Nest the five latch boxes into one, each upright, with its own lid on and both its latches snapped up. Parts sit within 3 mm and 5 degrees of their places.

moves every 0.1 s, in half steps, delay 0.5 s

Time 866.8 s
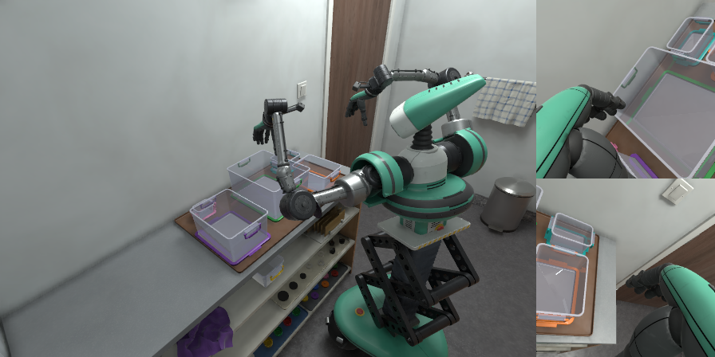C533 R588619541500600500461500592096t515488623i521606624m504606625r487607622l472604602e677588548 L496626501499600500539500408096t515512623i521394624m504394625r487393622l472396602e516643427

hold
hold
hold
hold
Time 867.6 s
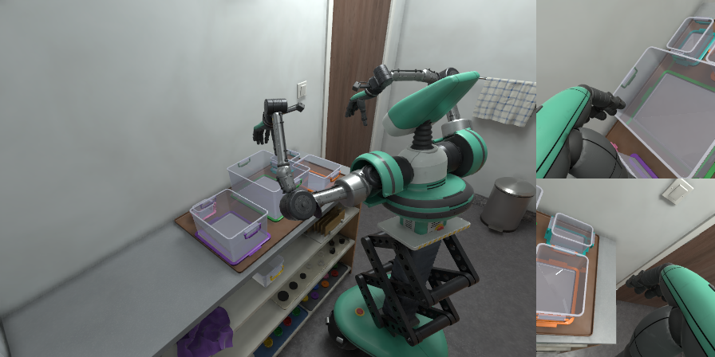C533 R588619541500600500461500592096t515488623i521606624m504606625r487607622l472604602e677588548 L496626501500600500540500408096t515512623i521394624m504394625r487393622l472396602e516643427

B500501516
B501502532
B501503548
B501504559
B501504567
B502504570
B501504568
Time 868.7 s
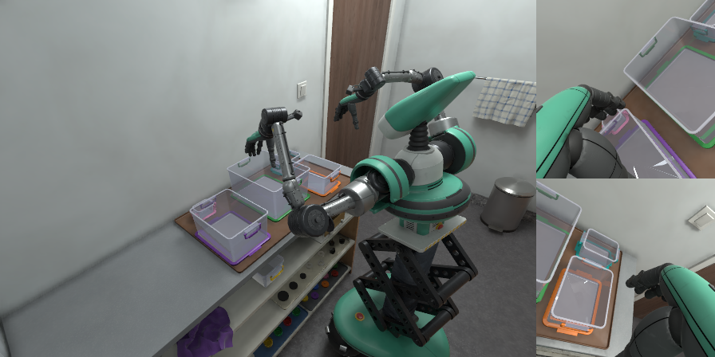C533 R571619529500600500442500582096t515488623i521606624m504606625r487607622l472604602e655588555 L490627470500600500558500418096t515512623i521394624m504394625r487393622l472396602e526643399

hold
hold
hold
hold
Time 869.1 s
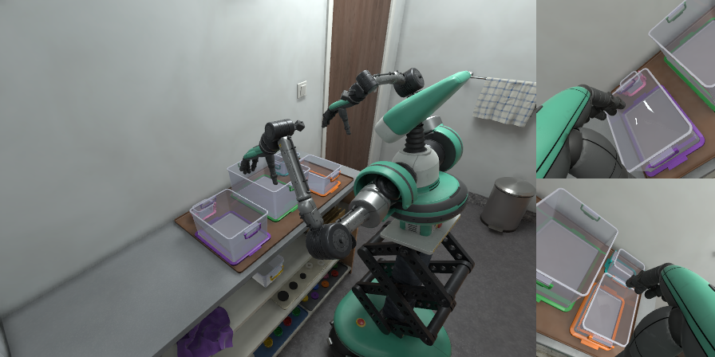C533 R560619516500600501430500571096t515488623i521606624m504606625r487607622l472604602e640588556 L490627445500600500571500429096t515512623i521394624m504394625r487393622l472396602e536643383

hold
hold
Rr500497501
Ri501500500m501500500r500476499l501488505
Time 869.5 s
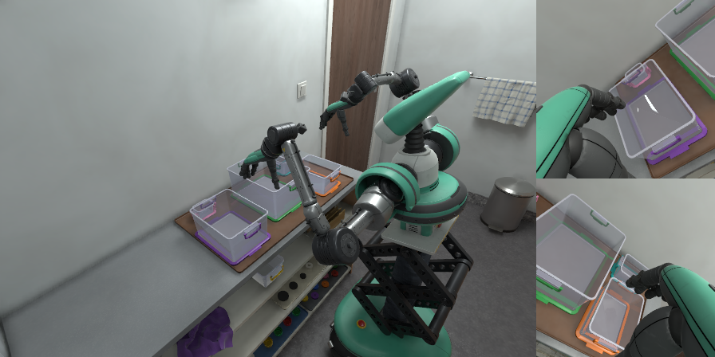C533 R560619515500600500428500570096t515488623i521606624m504606625r487607622l472604602e639588556 L490626442500600500572500430096t515512623i521394624m504394625r487393622l472396602e537643382

Ri502500500m502500500r501442481l504457504
Rr502439455l507437481
Ri502500500r503460449l506448456
Rl503476456
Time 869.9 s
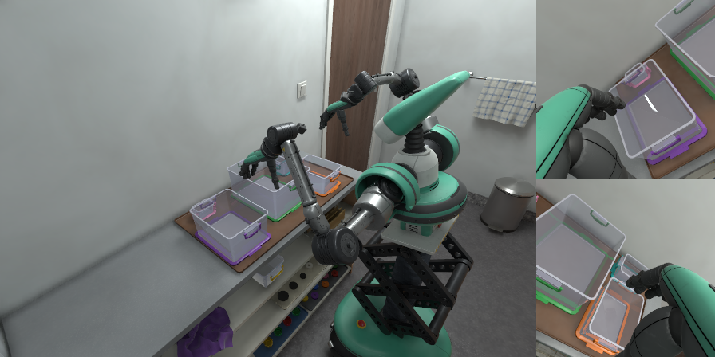C533 R560619515500600500428500570096t515488623i521606624m504606625r487606622l472604602e639588556 L490626442500600500572500430096t515512623i521394624m504394625r487393622l472396602e537643382

Rl501498474
Rl500501491
R500500503t500503501i500493501m500496500r500501496l500501496
R498506513501498501500t500509501i500488501m500491500l500500498
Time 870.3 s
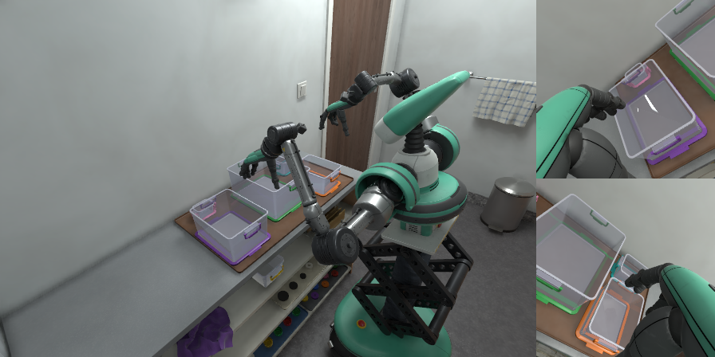C533 R560619515500600500428500570096t515488623i523605624m506606625r489541583l478541587e639588556 L490626442500600500572500430096t515512623i521394624m504394625r487393622l472396602e537643382

R495514527500494503500t500511501i500486501m500488500
R491522545501490504500t500511501i500488500m500488500r500500499
R488532565503486506500t500511500i500489500m500488500 L501498501
R484540580503482509500t500512500i500489500m500488500
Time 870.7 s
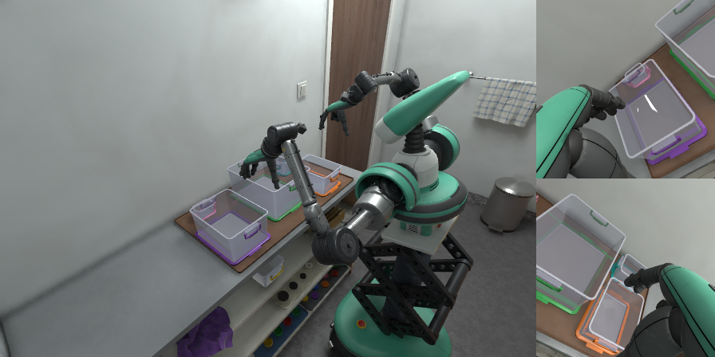C533 R560619515500600500428500570096t515488623i524604625m506606625r490540569l479539560e639588556 L490626442500600500572500430096t515512623i521394624m504394625r487393622l472396602e537643382

R482546590504480510500t500511500i500489500m501488500e542548560
R482548596504480510500t500511500i500488500m501488500e545552557
R482548596504480510500t500511500i500495500m500488500e546556553
R481548595504478510500t500510500i500494500m500495500
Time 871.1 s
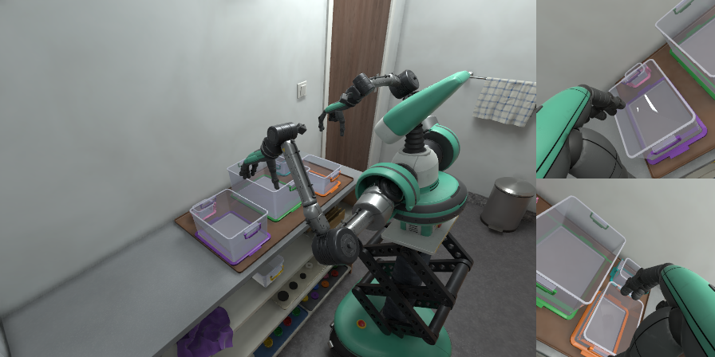C533 R558624524497600502424497565073t515501625i524587626m506591625r490540566l479539559e642593563 L490627442500600500572500430096t515512623i521394624m504394625r487393622l472396602e537643382

R481548595504478510500t500504500m500495500
R482548596504480510500t500505499i499493499m500496499r500500499
R483548595504480510500t500499500i500499500m500499500r500499500
R483548595503480511500t500504499i500498499m500498499r500499500e535550522
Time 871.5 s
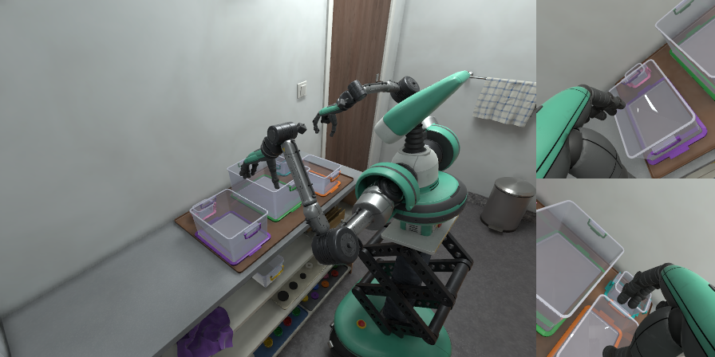C533 R553634544490599503415490552045t515515625i524574626m507576625r490540566l479539559e651604575 L490626442500600500572500430096t515512623i521394624m504394625r487393622l472396602e537643382

R483548595503480511500t501517496i499493498m500492498r500500498l500500498
R482552593504480510500t500502500i500501500m500500501r500501500l501500500
R482556590504480510500m500502501
R482562585504482510500l500500501
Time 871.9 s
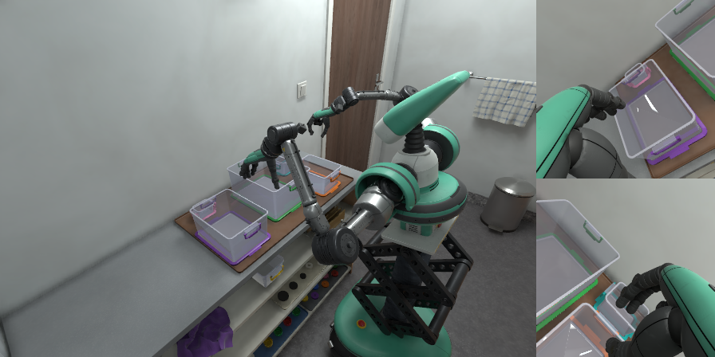C533 R549644564483598504409483538033t515522624i523569625m506571625r490540566l479539559e659617583 L490626442500600500572500430096t515512623i521394624m504394625r487393622l472396602e537643382

R485568579503482509500r500500501
R485574576504482507500i500501500e497538506
R486576575504484507500t500499500
R486576572503484509500
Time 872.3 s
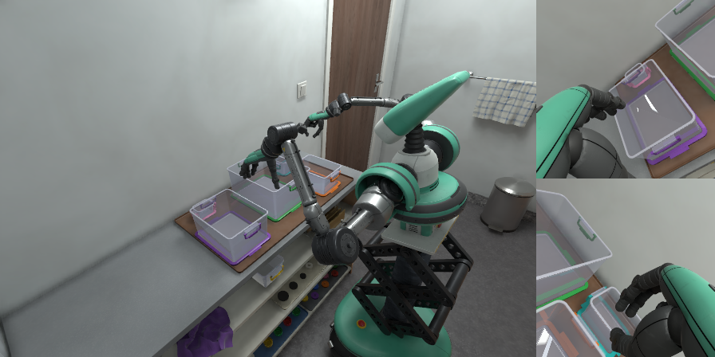C533 R545655584475597503406475523027t515527624i523568625m506569625r490540565l479539559e664627587 L490626442500600500572500430096t515512623i521394624m504394625r487393622l472396602e537643382

R487576569503484509500
R488566562504486507500
R491554551503488506500
R494538537504492504500
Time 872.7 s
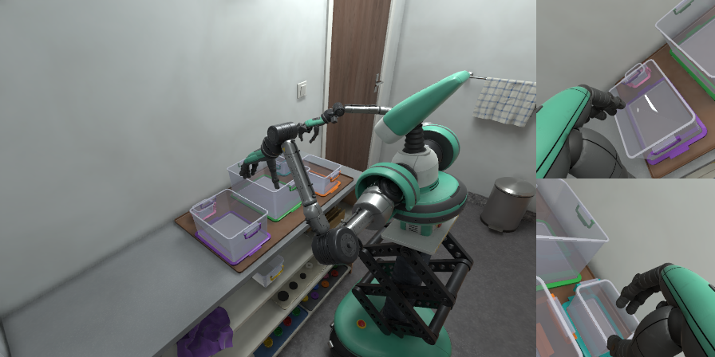C533 R541670600470595501405470510033t515523624i523571625m506571625r490540566l478539559e663636588 L490626442500600500572500430096t515512623i521394624m504394625r487393622l472396602e537643382

R496522521503496503500
R498508510501498501500
hold
hold
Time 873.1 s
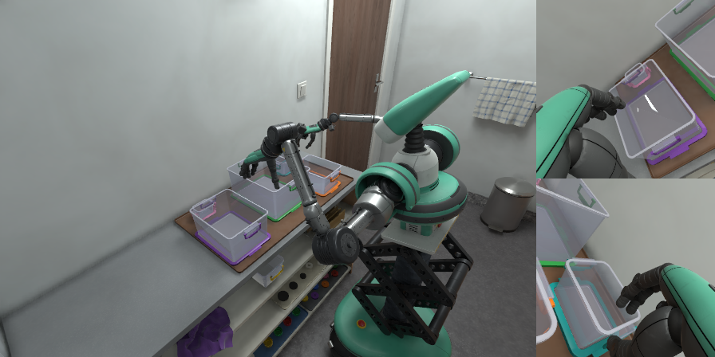C533 R538685613465594499406465500033t515523624i523571625m506571625r490540566l478539559e657647588 L490626442500600499572500430096t515512623i521394624m504394625r487393622l472396602e537643382

hold
hold
R496498493
R492498486
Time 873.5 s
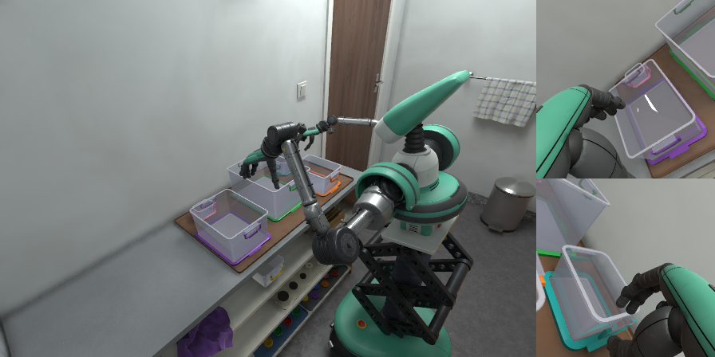C533 R538688616464593499407464498033t515523624i523571625m506571625r490540566l478539559e655650588 L490626442500600500572500430096t515512623i521394624m504394625r487393622l472396602e537643382

R487498481
R486498483
R486498483
R489498486
R493498490
hold
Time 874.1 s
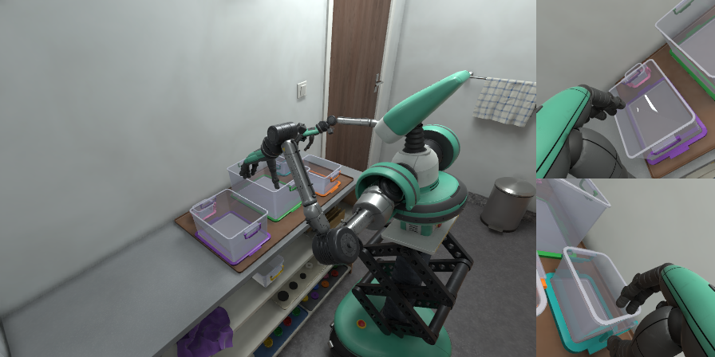C533 R536688615464593499407464498033t515523624i523571625m506571625r490540566l478539559e654650588 L490626442500600499572500430096t515512623i521394624m504394625r487393622l472396602e537643382

hold
hold
R500506500
R501516501
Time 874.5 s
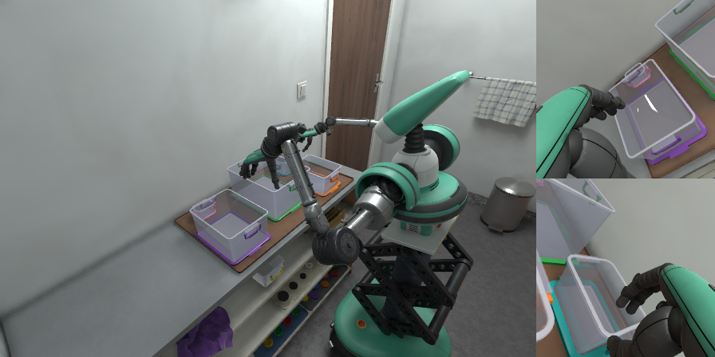C533 R534687611464593499407464498033t515523624i523571625m506571625r490540566l478539559e653650588 L490626442500600499572500430096t515512623i521394624m504394625r487393622l472396602e537643382

R501526501e500506500
R500534503e497508500
R499538501
R500538500
R500528500
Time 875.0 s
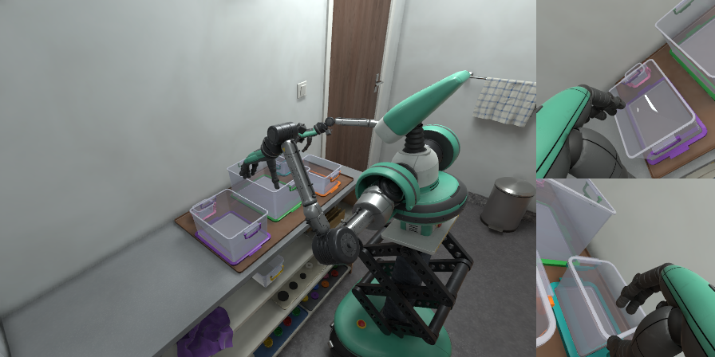C533 R534688611464593499407464498033t515523624i523571625m506571625r490540566l478539559e653650587 L490626442500600500572500430096t515512623i521394624m504394625r487393622l472396602e537643382

R501520499
hold
hold
hold
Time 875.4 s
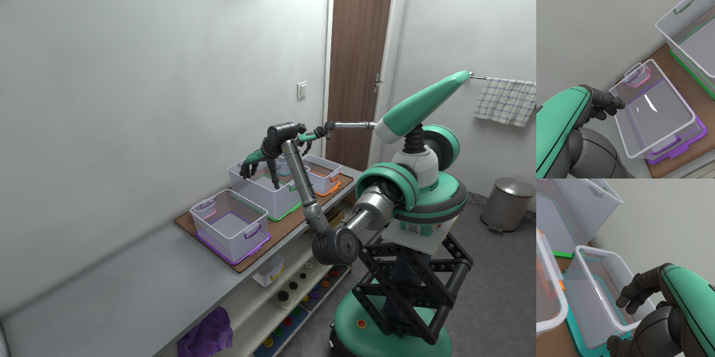C533 R533696611464593499407464498033t515523624i523571625m506571625r490540566l478539559e652653587 L490626442500600500572500430096t515512623i521394624m504394625r487393622l472396602e537643382

hold
Rt500502500i500498500m500497500
Rt500505500i500496500m500495500
Ri500496500m500495500
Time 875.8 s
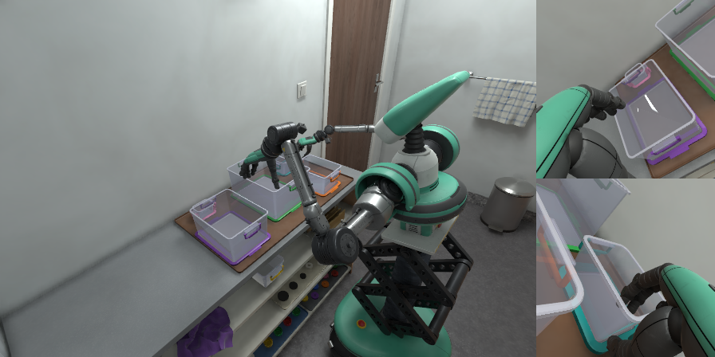C533 R534699611464593499407464498033t515523624i523571625m506571625r490540566l478539559e652654587 L490626442500600500572500430096t515512623i521394624m504394625r487393622l472396602e537643382

Rt500504500i500496500m500495500
Rt500504500i500496500m500495500
Ri500496500m500495500
Rt500504500i500496500m500495500
R500500500t500504500i500495500m500495500
Ri500495500m500495500
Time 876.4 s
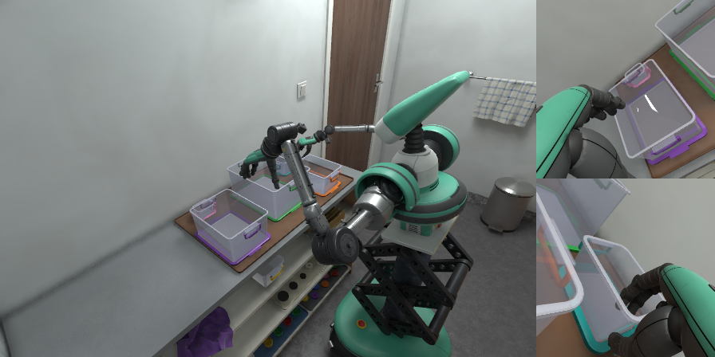C533 R534699611464593499407464498024t515527624i523567625m506566625r490540566l478539559e652654587 L490626442500600499572500430096t515512623i521394624m504394625r487393622l472396602e537643382

Rt500504500i500495500m500494500
Rt500504500i500495500m500494500
Rt500504500i500495500m500494500
Rt500503499i500498499m500498498
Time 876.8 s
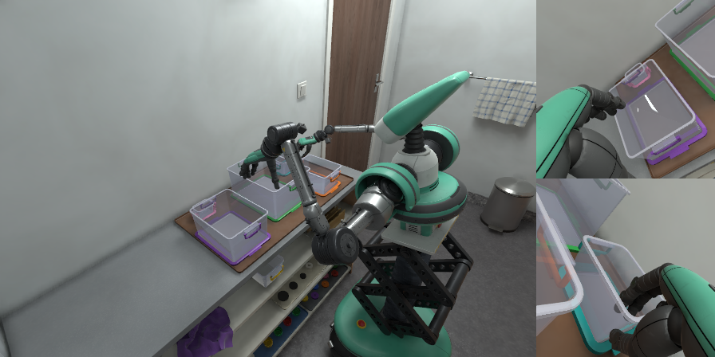C533 R533699611464593499407464498014t515532624i523562625m506560626r490540566l478539559e652654587 L490626442500600500572500430096t515512623i521394624m504394625r487393622l472396602e537643382

Rt501511496i499495497m499495496r500500498l501500498
Rt502519492i498492496m499492494r500500497
Rt502521492i498490496m499490495l501500497
Rt502519493r500500497 L501500501
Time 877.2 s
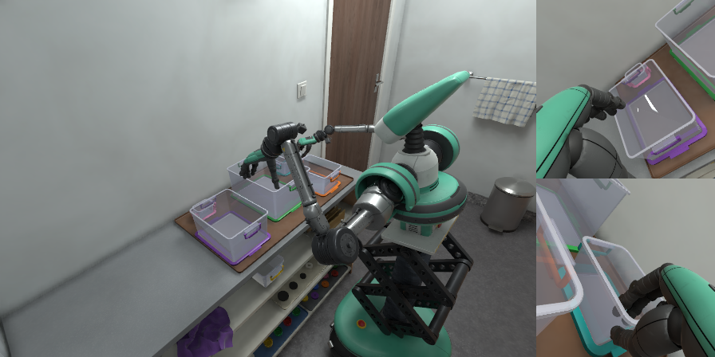C533 R533699611464593499407464498007t515534625i524557626m507555626r490540566l478539559e652654587 L490626442500600500572500430096t515512623i521394624m504394625r487393622l472396602e537643382

R500492500t501518493r500500497l501500497 L504504510
R500484500 L508512523501502501500
R500472500r500500497l500500498 L517520543503504503500
R503462500l500500498 L525530560504506501500
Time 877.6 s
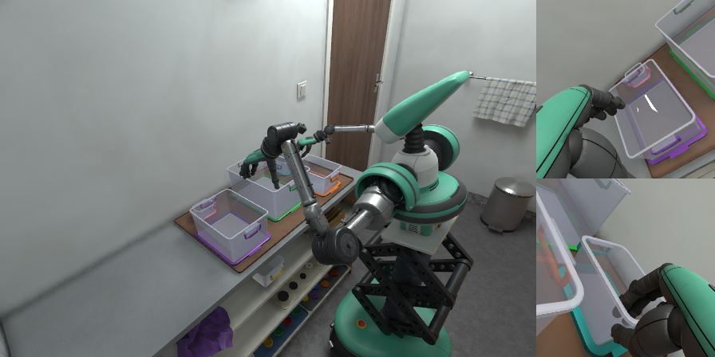C533 R534700611464593499407464498003t516537623i523557625m507554625r490540564l479539557e652654587 L490626442500600499572500430096t515512623i521394624m504394625r487393622l472396602e537643382

R506446497 L530538577504506501500
R507432493r499501497l500501498 L534544587506508503500
R510418487e516458504 L536546591506508506500
R516408485e518454504 L536546594507508504500
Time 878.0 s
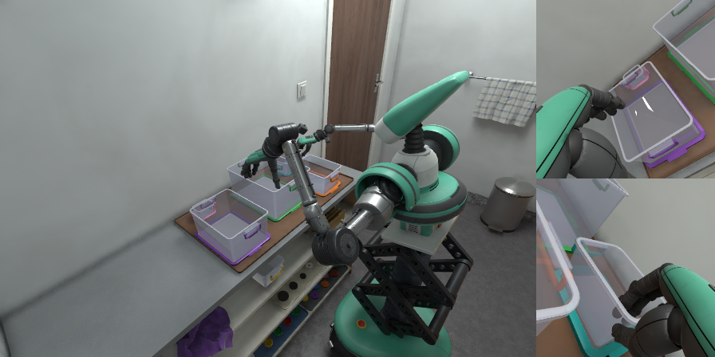C533 R533697611464593499407464498003t515537623i523556625m507554625r491540561l479539555e652653587 L492629447499600500571501429096t515512623i521394624m504394625r487393622l472396602e537644382

R523402478500498500500e530454502 L536546594506508503500
R529402472t504517493m498489494r500501499l500501499 L537546592506508503500
R533404468 L536546594507508504500
R536408465 L536546591507508504500
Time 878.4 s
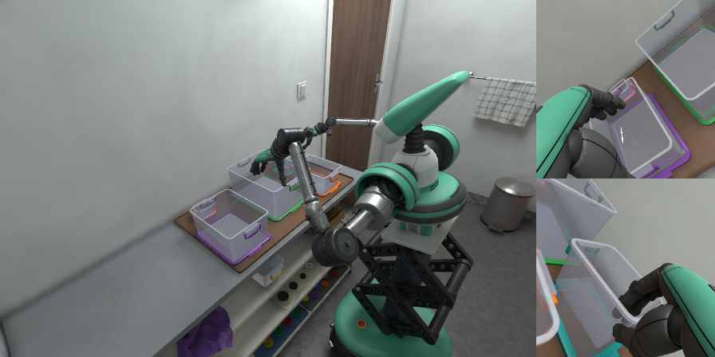C533 R535683610464593499407464498002t514538623i523556625m507554625r490541558l479540552e655647588 L498638465496600503567505426096t515512623i521394624m504394625r487393622l472396602e536644382

R534420464 L532540581506508503500
R530434468r500502499l500501500 L526534570504506504500
R523454478e521478496 L518524550503504503500
R516470485 L512516533e491486517
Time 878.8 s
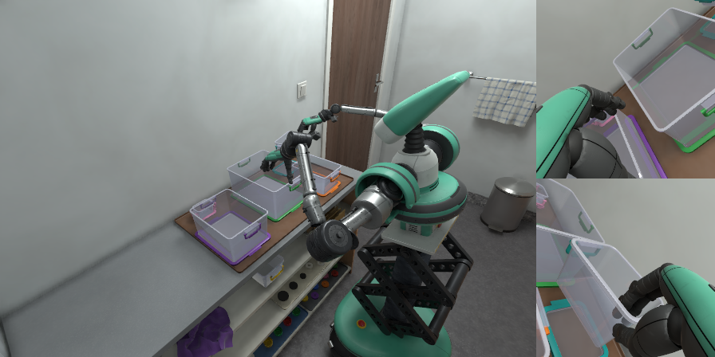C533 R541663605464593499407464497003t515537623i523556625m506554625r490542557l478541551e662638588 L506648485494600507562510422096t515512623i521394624m504394625r487393622l472396602e532641387

R507484490 L506506514503500500500e500490506
L501500504
hold
hold
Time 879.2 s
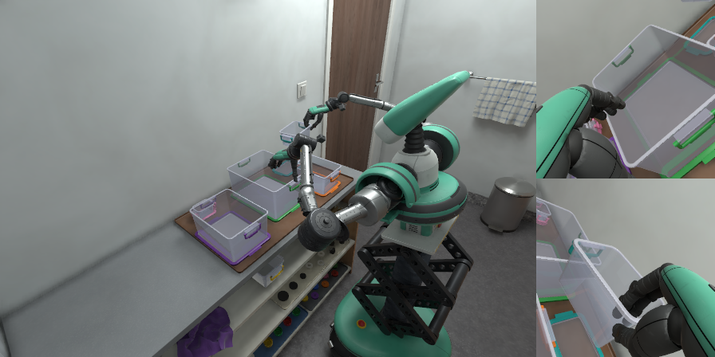C533 R547649598464593499407464497003t515537623i523556625m506554625r490543556l478542551e667633588 L511655500492599510558513420096t515512623i521394624m504394625r487393622l472396602e526637394

hold
hold
hold
L501498499
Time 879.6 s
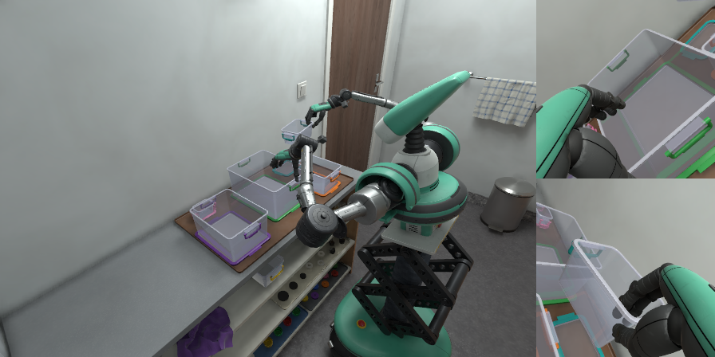C533 R548647597465594499407465497003t515537623i523556625m506554625r490543556l478542551e668632587 L512656502492599511558514420096t515512623i521394624m504394625r487393622l472396602e526636395

hold
hold
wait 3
Le496506501
hold
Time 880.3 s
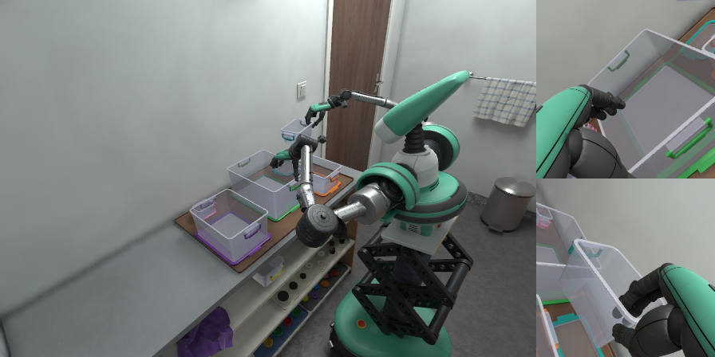C533 R548647597465594499407465497003t515537623i523556625m506554625r490543556l478542551e668632587 L512656502492599511558514420096t515512623i521394624m504394625r487393622l472396602e526636395

Re499502499 Le497512503
hold
hold
hold
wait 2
